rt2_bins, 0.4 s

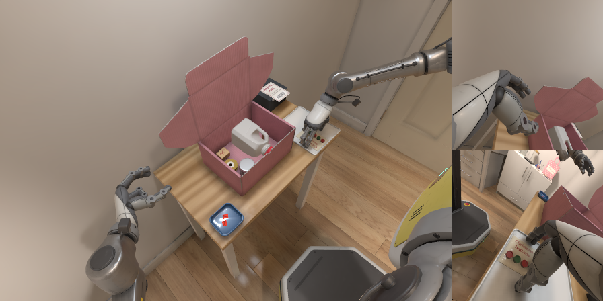R 490 -286 20, 0 0 -100, 4 100 0, 92, tips 10 -3 134, 26 105 136, 7 105 135, -11 44 71. L 608 319 285, 16 -93 -34, -98 -17 0, 65, tips 12 -10 134, 26 -91 136, 7 -91 135, -11 -43 71. Base. Camera 201 370 860, 48 -35 -81, -68 -73 -9

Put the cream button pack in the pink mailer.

0 128 128 128 128 128 128 61 130 135 128 128 123 128 128 123 128 128 128 128 128 128 128 128 128 128 96 128 128 128 128 128 128 128 128 128 128 128 128 128 128 128
